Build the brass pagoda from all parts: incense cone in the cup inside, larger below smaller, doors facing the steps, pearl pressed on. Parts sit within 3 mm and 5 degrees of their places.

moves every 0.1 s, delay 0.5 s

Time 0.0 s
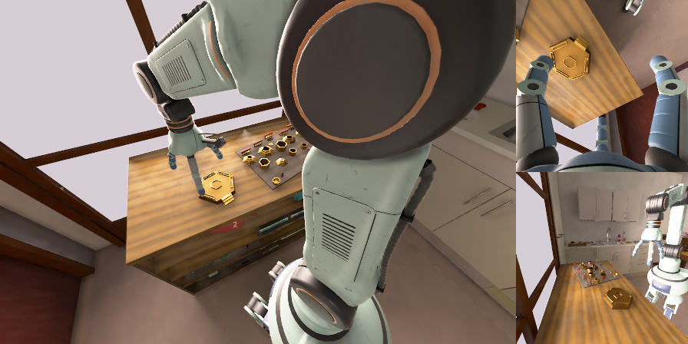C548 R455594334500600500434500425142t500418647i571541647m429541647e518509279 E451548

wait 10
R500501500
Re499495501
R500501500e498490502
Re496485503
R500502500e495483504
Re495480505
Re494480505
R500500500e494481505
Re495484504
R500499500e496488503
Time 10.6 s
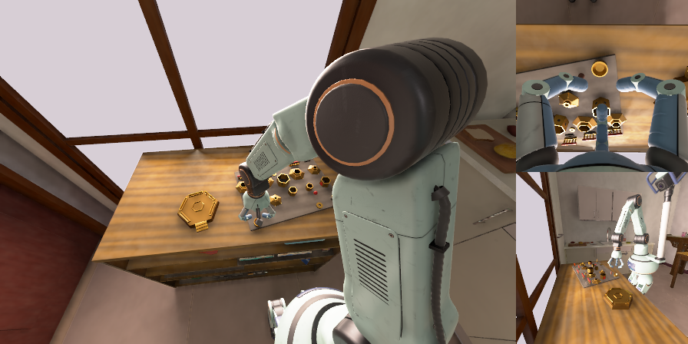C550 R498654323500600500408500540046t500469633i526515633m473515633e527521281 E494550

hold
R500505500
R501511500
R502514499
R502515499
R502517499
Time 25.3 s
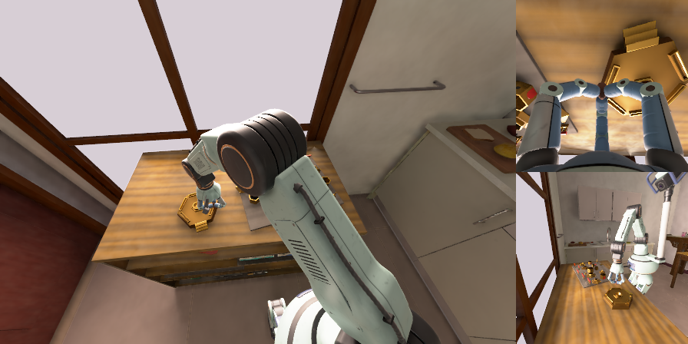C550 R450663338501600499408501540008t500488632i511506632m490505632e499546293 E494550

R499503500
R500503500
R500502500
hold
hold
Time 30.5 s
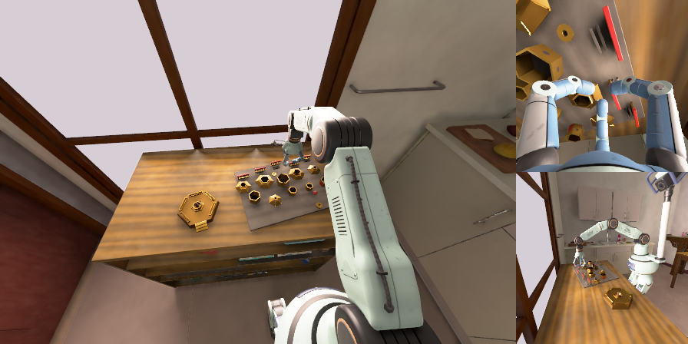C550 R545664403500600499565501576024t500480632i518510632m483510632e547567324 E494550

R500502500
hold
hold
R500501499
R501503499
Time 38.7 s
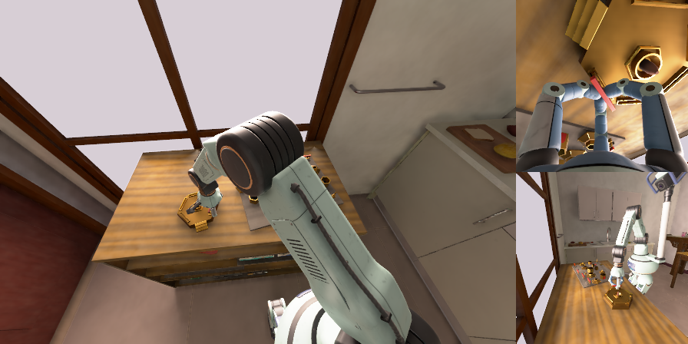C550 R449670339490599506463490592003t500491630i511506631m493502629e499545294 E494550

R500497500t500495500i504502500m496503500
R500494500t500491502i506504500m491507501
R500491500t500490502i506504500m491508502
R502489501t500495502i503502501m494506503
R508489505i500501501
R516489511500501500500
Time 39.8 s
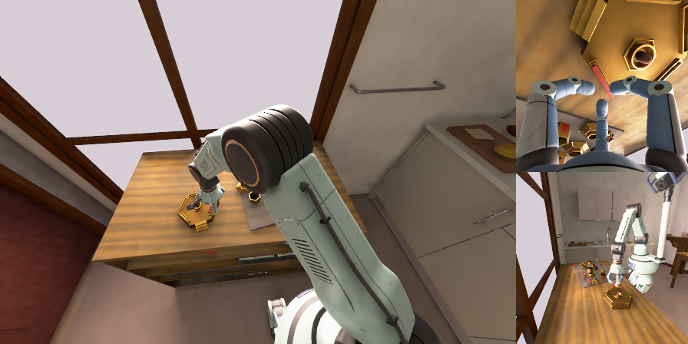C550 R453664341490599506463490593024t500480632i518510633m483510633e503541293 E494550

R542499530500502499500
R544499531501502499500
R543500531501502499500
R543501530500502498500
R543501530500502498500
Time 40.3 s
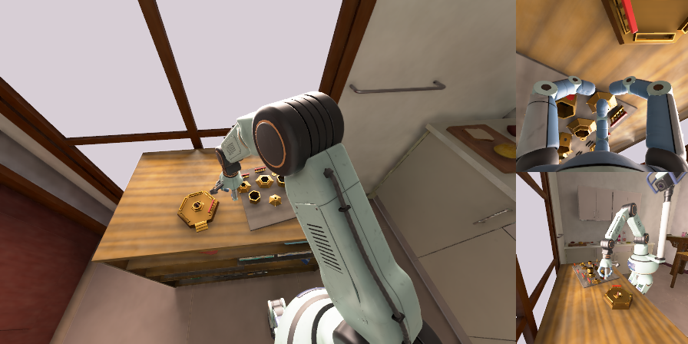C550 R475661357491599506466491594024t500480632i517510633m483510633e515540299 E494550

R544502531501502499500
R543502531501502499500
R543502531500502499500
R542502530500502499500
R543502530501502499500
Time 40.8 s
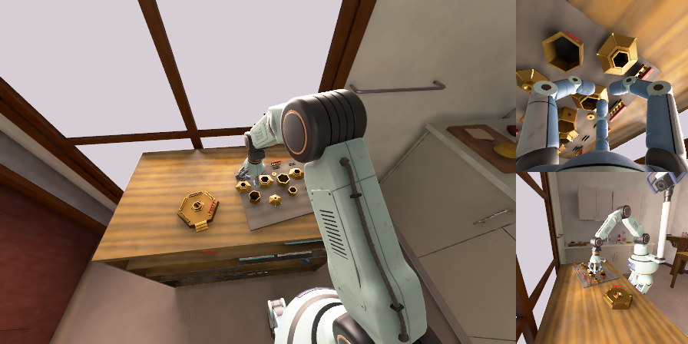C550 R499661373494600507469492595024t500480632i517510633m483510633e526543307 E494550

R543502530501502499500
R543502530501502499500
R543502531501502499500
R544502531501502499500
R544503531501502499500
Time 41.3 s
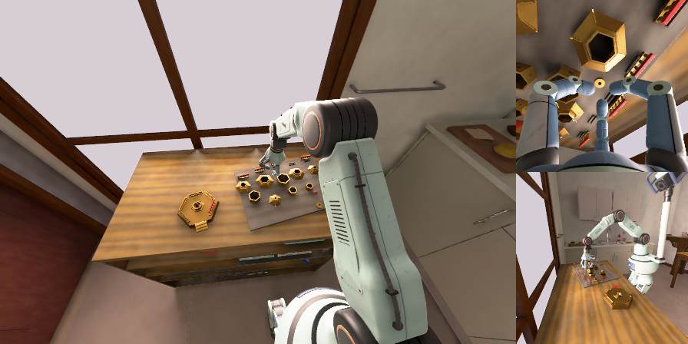C550 R520662388495600507473492596024t500480632i517510633m483510633e535548314 E494550

R543503531501502499500
R542502530
R538502527500502499500
R532502523
R521501515501501499500
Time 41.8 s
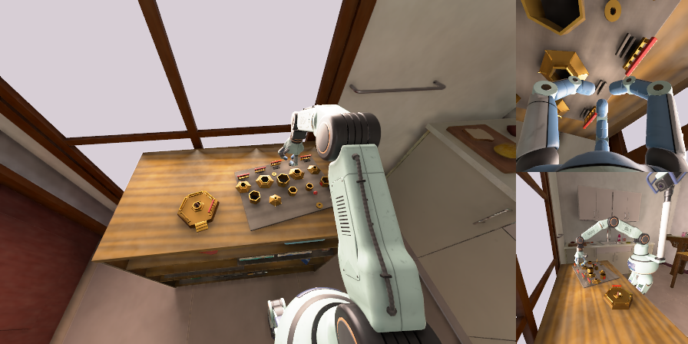C550 R544663405496600508476491597024t500480632i517510633m483510633e546560321 E494550

R511501508
R503501504
R500503502
hold
R500501500
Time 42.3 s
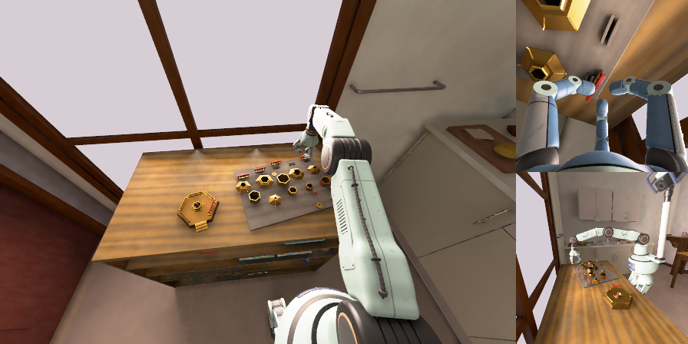C550 R565664419498600508479492597024t500480632i517510633m483510633e558585329 E494550

R500501500
hold
hold
hold
R500501499
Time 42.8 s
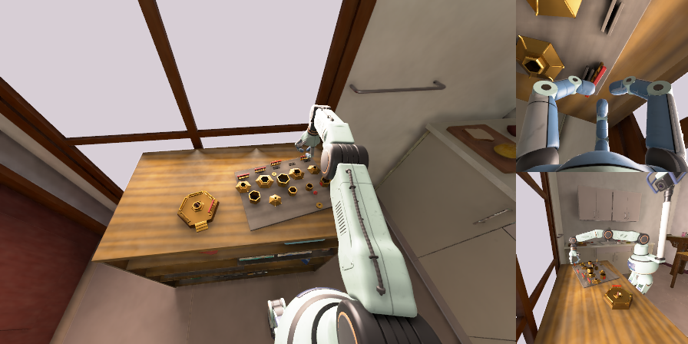C550 R566665420498600509479491597024t500480632i517510633m483510633e558588329 E494550

R501502498499500499500
R502505498498501499500
R502509498
R502511498
R501511498499500500500
R500509499
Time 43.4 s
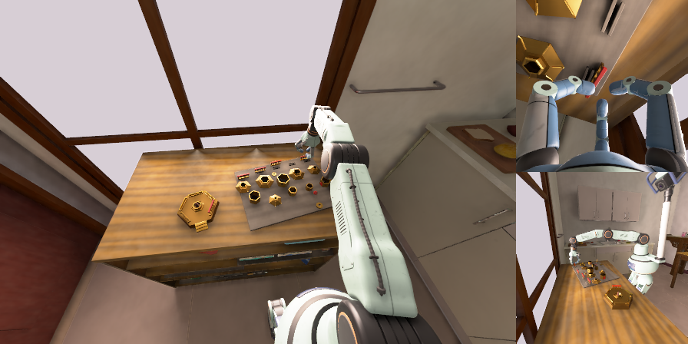C550 R566665420499600508479492597024t500480632i517510633m483510633e558588330 E494550

R500506500
R500503500
hold
hold
Rt500505500i496497500m504497500
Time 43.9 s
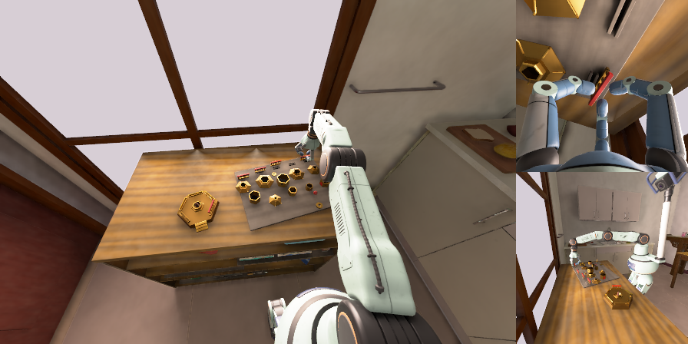C550 R567670419499600506479494598024t500480632i517510633m483510633e558593330 E494550

hold
Ri496497500m504497500
Rt500504500i495498500m505498500
Rt500504500i495498500m505498500
Ri495498500m505498500
Rt500498500i500499499m505497499
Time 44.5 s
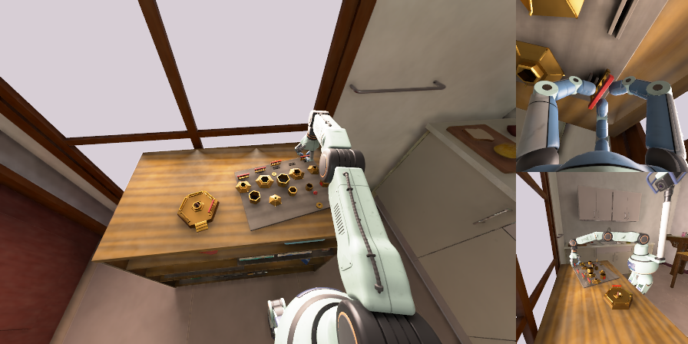C550 R567671419499600506479494598018t500484632i515508633m485508633e559593330 E494550

Rm505496499
Ri501500499m505496499
Rt500503498i497498498m502498498
Rt500508496i492495495m505496495
Rt500512493i487493491m509494490
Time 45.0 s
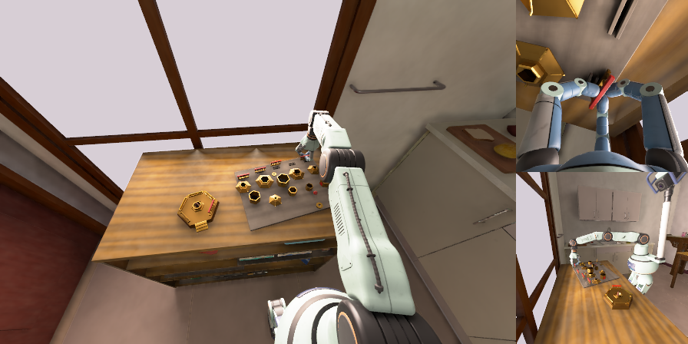C550 R567671419499600506479494598009t500487633i510507633m490507634e559593330 E494550

Ri488493491m510493490
Rt500510494i490493493
R499499500i491493493m509493492
R497495499500501500500
R492490497500502500500
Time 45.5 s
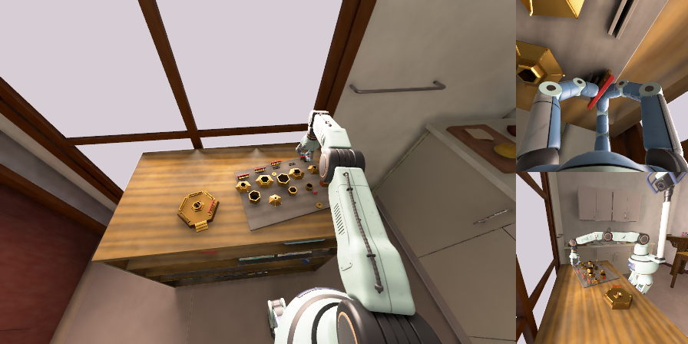C550 R567671419499600506479494598005t500486632i508505631m494505632e559593330 E494550

R481487491500504500500
R469486484499506500500
R460485478499508500500
R455486475499510500500
R453487475499510501500i492492493m509492493
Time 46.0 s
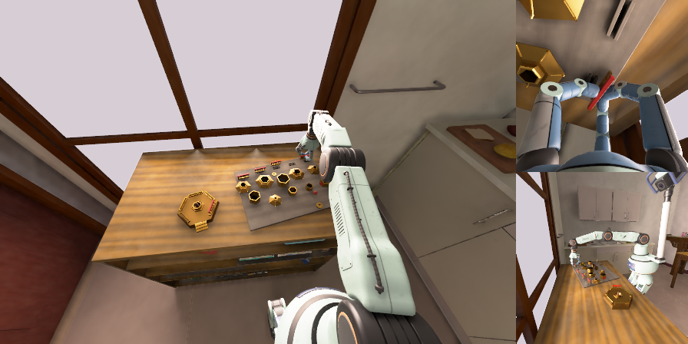C550 R565669418499600506481494598003t500487632i506505630m494504631e558590330 E494550

R452489474498510501500
R452491474498510501500
R453494475499510501500
R452496475499510500500
R452498475498510500500
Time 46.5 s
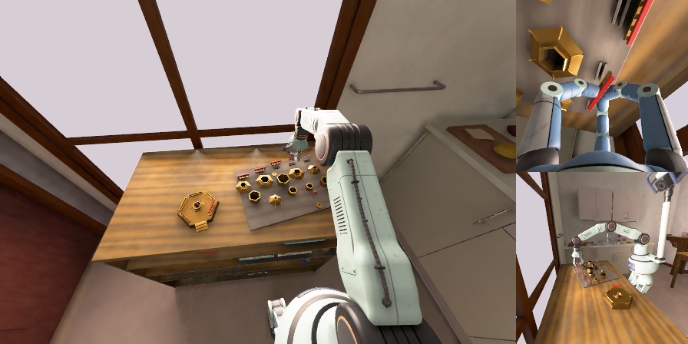C550 R544662407500600506496494600003t500487632i506505630m494504631e546566324 E494550

R452499475498510501500
R453500475499510501500t500510493i492491492m507492493
R453501475499510500500
R453502475499510500500
R452503475499510501500
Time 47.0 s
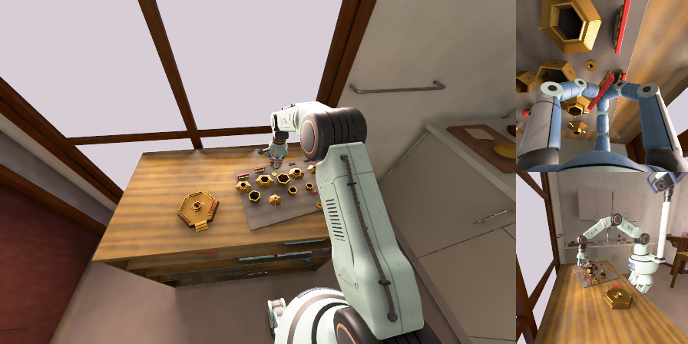C550 R518659393500600503515497599003t500487632i507504631m495504631e533555317 E494550

R453503475499510501500
R453503475499510501500
R452503475499510500500
R452504475498510500500
R453504475498510501500t500510494i490494492m510493491
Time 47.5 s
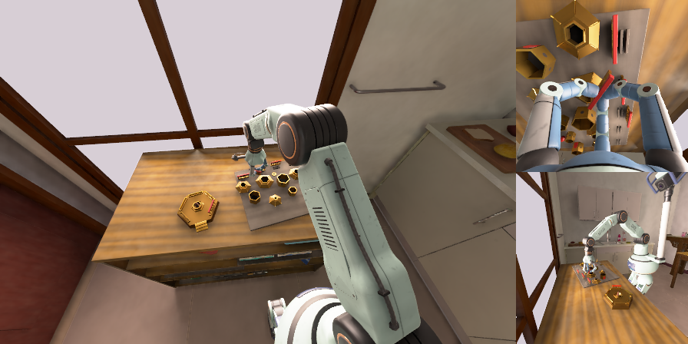C550 R492660380500600502534498594003t500487632i507504631m495504631e520551311 E494550

R453503475499510501500
R453503475499510500500
R457503477499509500500
R465503481500507500500
R478502488500505501500
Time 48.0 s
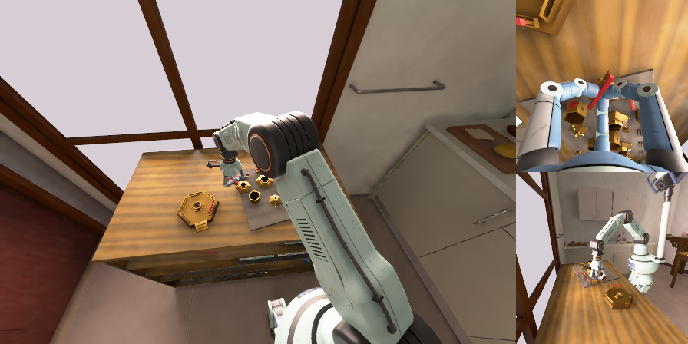C550 R466662366500600500551500586003t500487632i507504631m495504631e507553306 E494550

R489502494
R496503498
R499503500
R500502500
R500501500
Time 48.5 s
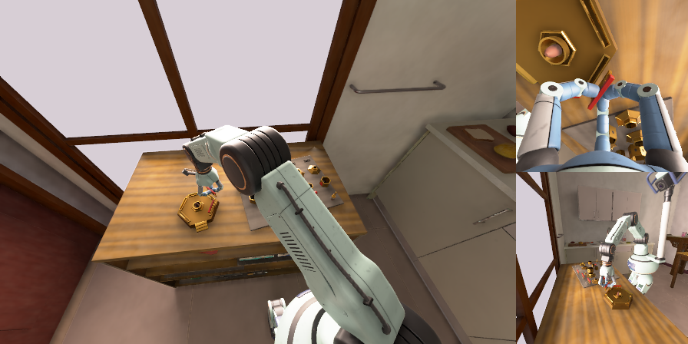C550 R446664355500600499564501577003t500487632i507505631m495504631e497558301 E494550

R501501500
hold
hold
hold
R499500500
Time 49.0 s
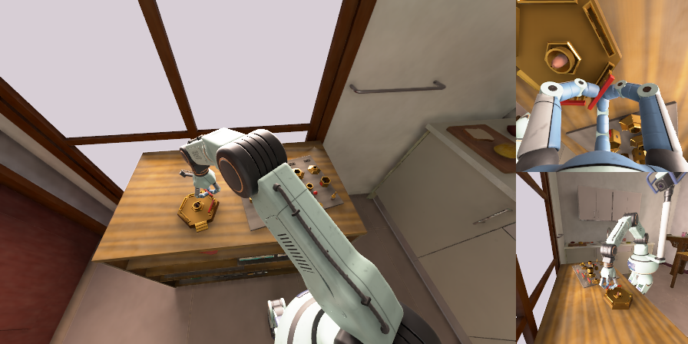C550 R444665355499600499564501577003t500487632i507505631m495504631e496559301 E494550

R499501501499500501500
R499503502498499502500
R499504502498499502500
R499505501499500502500
R499506500
R500506500
R500505500
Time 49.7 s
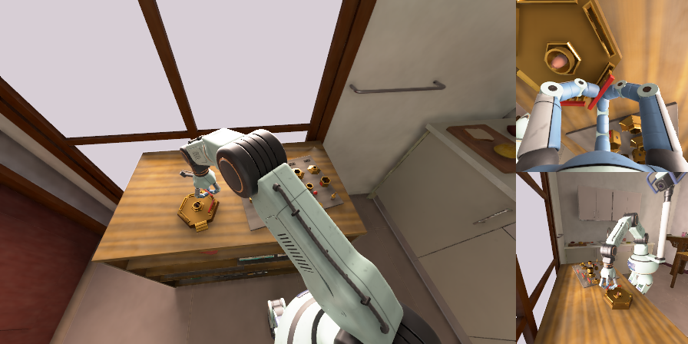C550 R444666355498600498564503577003t500487632i507505631m495504631e496560302 E494550

R500506500
R500506500
R500506500
R500505501
R500505501
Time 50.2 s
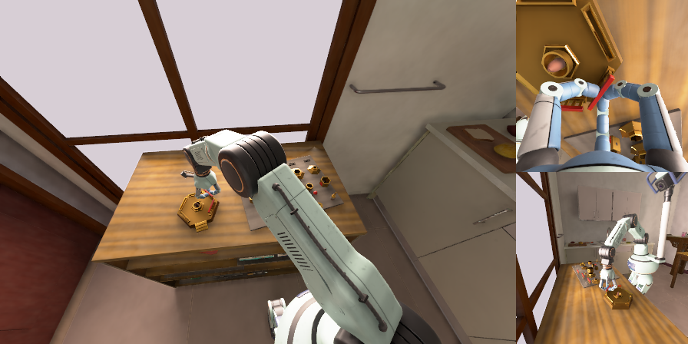C550 R444668356496600497563505577003t500488632i507505631m495504631e496561302 E494550

R500505500
hold
hold
R500503500t500505497i495496496m505496496
R500501500t500500501i499500500m501500500
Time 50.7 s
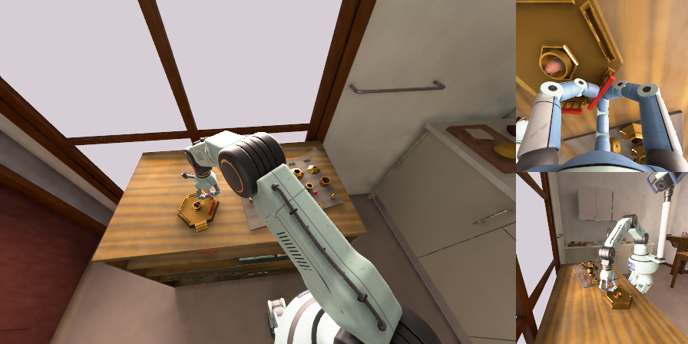C550 R444669356496600497563505577002t500488632i507505630m495504631e496562303 E494550

R500500500t500498500i502501500m498501500
R500500500t500496500i504502500m497502500
R500498500t500492500i509504501m490505500
R500494500t500491500i510505501m488505500
R500490501t500496500i508503501m491504501
R502489501t500501500i504502501m496501501
R508490505i501500501
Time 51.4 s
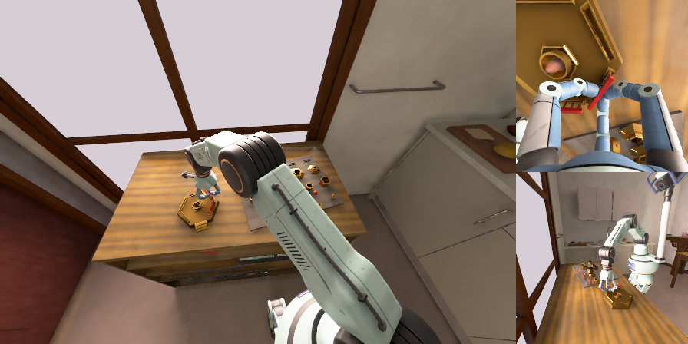C550 R444669355496600497563505577007t500485632i508506630m493506631e496561302 E494550

R516490511
R528491519501500499500
R537494524501501499500
R541497528500502499500
R543499529
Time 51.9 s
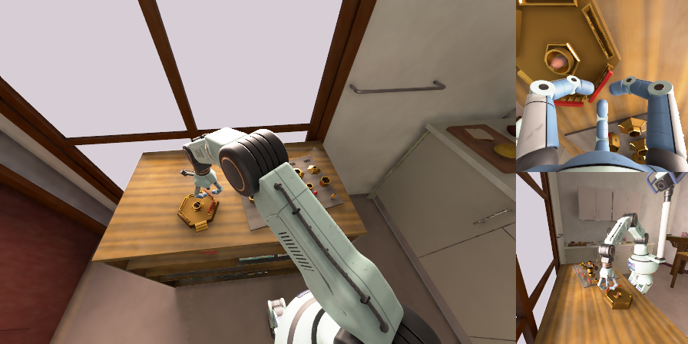C550 R445664356496600497563505577025t500480632i518510632m483510632e497559302 E494550

R543500528501501499500
R543501529502501498500
R543502529501501498500
R543503529501502499500
R543503529501502499500
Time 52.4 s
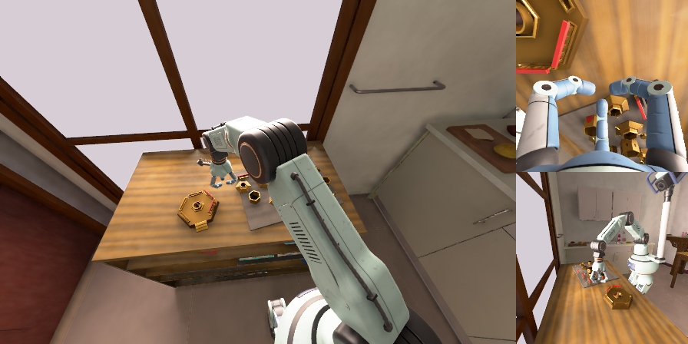C550 R464662369497600497565504576024t500481632i517510632m483510632e507556308 E494550

R543503529
R539503525501501499500
R532503522501501499500
R520503514
R511503507
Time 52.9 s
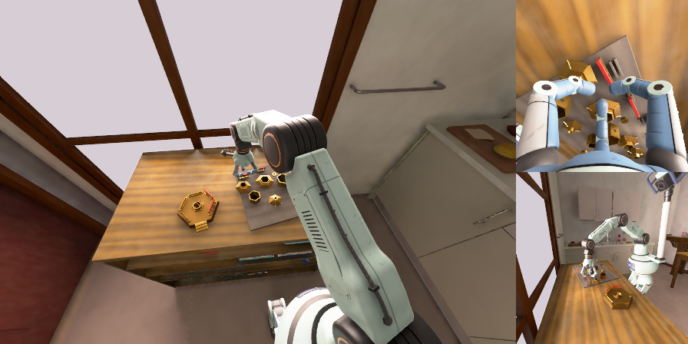C550 R488662385499600499567501574024t500481632i517510632m483510632e519559315 E494550

R504502503
R501503501
R500503500
R500502499
hold
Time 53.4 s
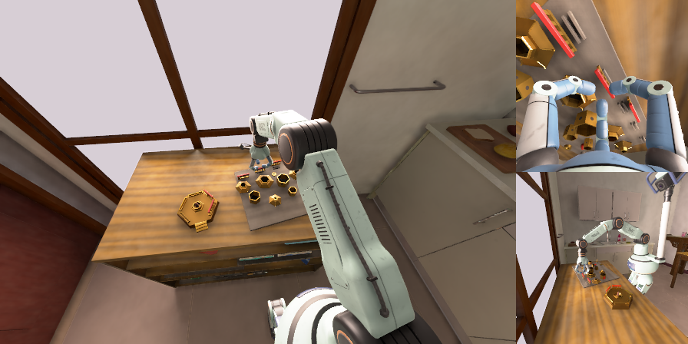C550 R503664394500600500568500574024t500481632i517510632m483510632e525564320 E494550

R499500500
hold
hold
R501505499500501499500
R501510499
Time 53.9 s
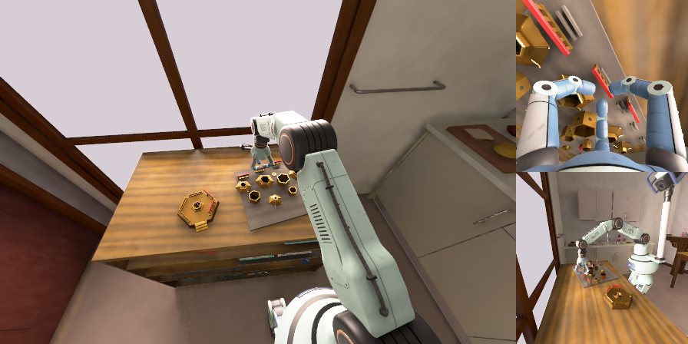C550 R503665395500600500568500574024t500481632i517510632m483510632e526564320 E494550

R500512499
R500511500
R500509500
R500507500
R500504500
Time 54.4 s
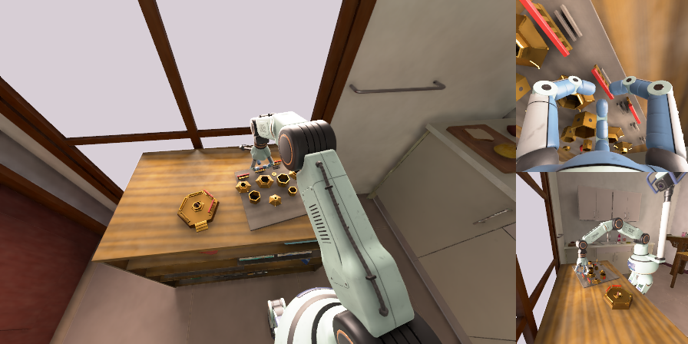C550 R503667394501600500568499573024t500481632i517510632m483510632e525566320 E494550

hold
hold
Rt500504500i496498500m504498500
hold
Rt500504500i496498500
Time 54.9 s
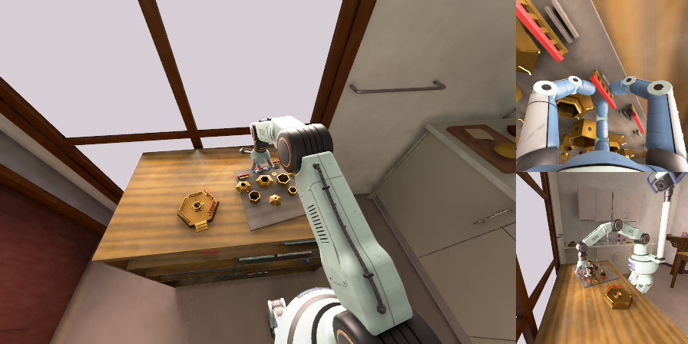C550 R503672394501600500568499573024t500481632i517510632m483510632e525568321 E494550

Rt500504500i496498500m504498500
Ri496498500m504498500
Rt500504500i496498500m504498500
Rt500504500i501500500m504498500
Rt500499500i499499500m501500500
Rt500502498i494496496m505497496
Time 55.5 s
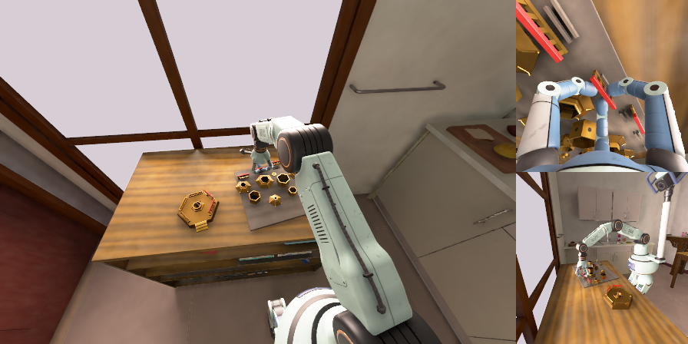C550 R503672394501600500568499573015t500485632i513508632m487508632e525568321 E494550

Rt500505495i488493492m509495492
Rt500509494i486492489m512493490
hold
R500499500i486492490m510497494
R500494500m509498495
